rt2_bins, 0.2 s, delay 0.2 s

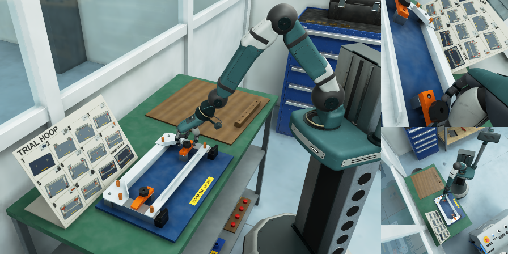R 540 -183 898, -2 -12 -99, 98 -21 1, 28, tips 15 17 125, 15 76 125, 6 44 74. Base. Camera 896 926 1746, -27 -79 -55, -95 31 1

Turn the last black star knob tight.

0 128 128 127 111 128 148 183 128 128 128 128 128 128 128 128 128 128 128 128
